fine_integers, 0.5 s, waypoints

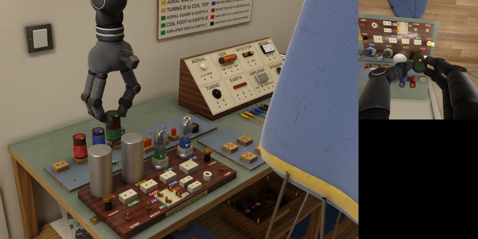R 560 185 257, -1 0 -100, -1 100 0, 26, tips 0 -24 175, 15 25 178, -15 23 178. Base. Camera -166 665 670, 65 -62 -44, -68 -73 4
56011,18476,25661,202,-31339,-11,2579,0,-2401,17532,1517,2520,17761,-1517,2336,17763,0,0,0

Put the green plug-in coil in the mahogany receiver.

51982,17701,14951,97,-31308,8,1085,0,1046,15770,1517,-478,16559,-1517,-556,16568,3,-3,-2
